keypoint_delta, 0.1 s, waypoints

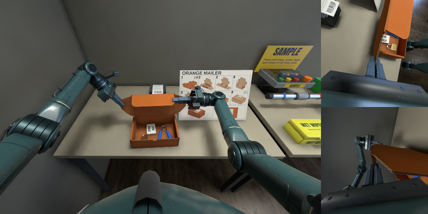R 69 394 470, -100 0 -5, -2 95 31, 2. L -201 434 493, 50 87 0, 6 -4 -100, 2. Base. Head -4 43. Camera 609, 0 68 73, 100 0 0

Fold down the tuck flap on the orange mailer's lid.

R500521516500506485498492516 L501505500499499494498500503 B500500500 E503499
